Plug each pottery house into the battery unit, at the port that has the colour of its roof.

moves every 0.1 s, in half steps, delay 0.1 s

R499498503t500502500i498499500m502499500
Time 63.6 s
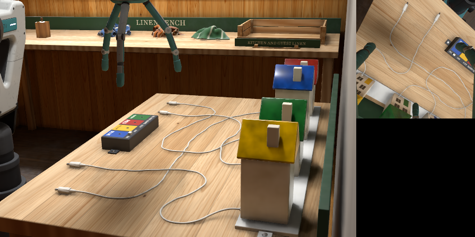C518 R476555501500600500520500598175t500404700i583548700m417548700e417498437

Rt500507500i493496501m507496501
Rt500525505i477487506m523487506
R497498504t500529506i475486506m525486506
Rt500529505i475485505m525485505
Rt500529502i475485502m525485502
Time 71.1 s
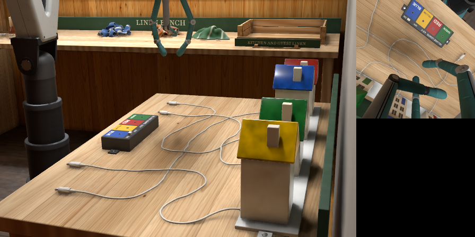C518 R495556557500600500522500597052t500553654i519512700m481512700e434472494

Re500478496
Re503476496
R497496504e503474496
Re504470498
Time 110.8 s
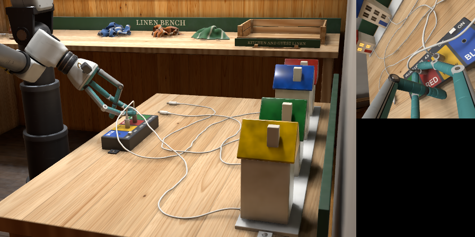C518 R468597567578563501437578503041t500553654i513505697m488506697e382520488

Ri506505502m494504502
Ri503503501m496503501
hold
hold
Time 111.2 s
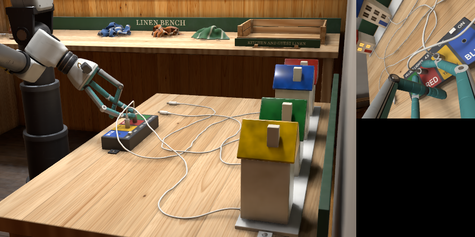C518 R468597567578563501437578503051t500553654i519510699m482510699e382521488

R469470509499502503500i500501500
R449444519500502504500
R475426535500504509500
R528428551499506512500
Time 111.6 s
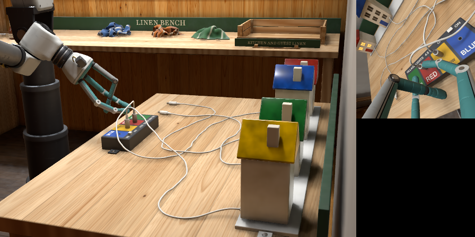C518 R463591569577564501436577503052t500553654i519511699m481511699e381520488

R582442557500506513500
R609458557500506513500e612552545
R620470552500506513500e623540548
R625476549499506516500
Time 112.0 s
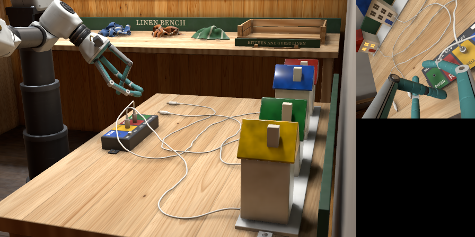C518 R478582578571570498430571506052t500553654i519511699m481511699e398529496

R627482548500508518500
R624486552502508521500
R618490557504512525500
R607490562505512531500
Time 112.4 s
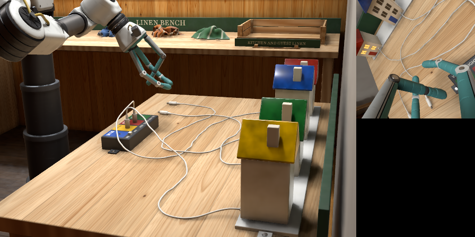C518 R499581586562578495422562510052t500553654i519511699m481511699e420533507

R581496567507514537500
R552498568510514542500
R518504563511514544500
R497508555511514544500
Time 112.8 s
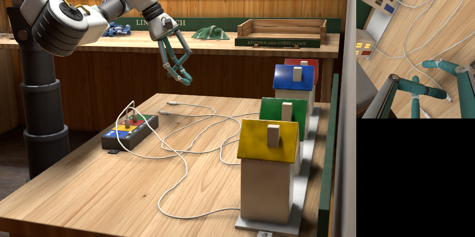C518 R509582597542590495412542520052t500553654i519511699m481511699e438533521

R480512548513512543500
R472516543513512543500
R470520538513510543500
R468524534513510543500e520498526
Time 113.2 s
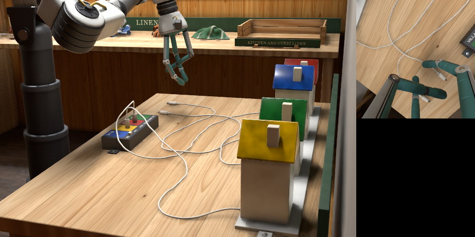C518 R504585605518598500406517528052t500553654i519511699m481511699e444534530

R470528529514510542500e521488514
R471528523514510542500e518488509
R473528518514508542500e513494512
R476530514514508542500e513490509
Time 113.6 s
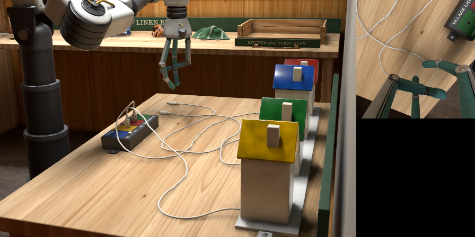C518 R497590609493600507406491534052t500553654i519511699m481511699e447532533

R478532509515508544500e516484505
R481532507515508544500e518486509
R485532505515508544500
R489532505514506542500
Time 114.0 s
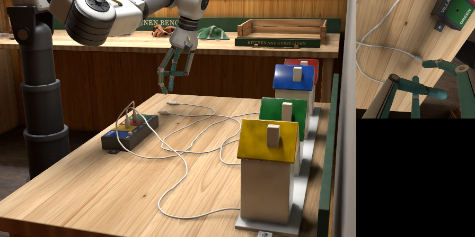C518 R493595611472595515412468536052t500553654i519511699m481511699e449531534

R495532503513506540500
R496530500513506538500
R498524501513504534500e520496535
R498522501509504527500e522488529
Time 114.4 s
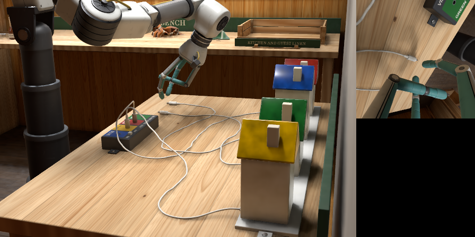C518 R491600612451584524424445535052t500553654i519511699m481511699e451531539

R500526500e521484519
R499534503e513490513
R498528501
R498516501500500500500
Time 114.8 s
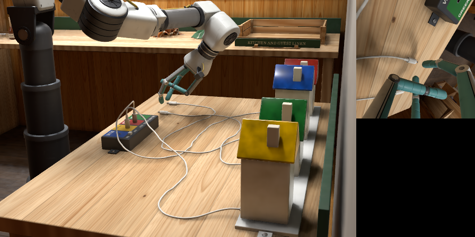C518 R490604612443578527430437534052t500553654i519511699m481511699e454530544

hold
hold
hold
R497512504
R497528504
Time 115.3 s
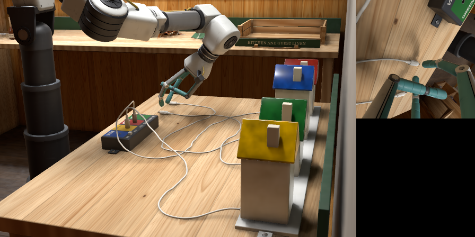C518 R490606612443578527430437534052t500553654i519511699m481511699e455530544

R496536502
R499532503
R499524503
R498516501
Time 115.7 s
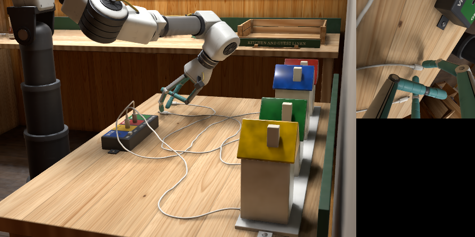C518 R490611612443577527430437534052t500553654i519511699m481511699e454531546

R498508501
hold
hold
hold
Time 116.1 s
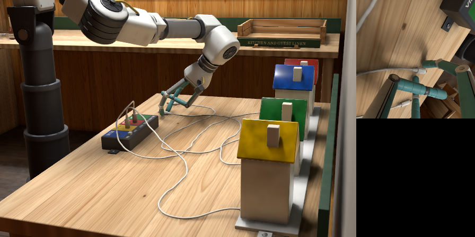C518 R490613612443578527430437534052t500553654i519511699m481511699e454532547

Ri483490494m517490494
hold
Ri483490494m517490494
Ri483491492m518491492
Rm518493493
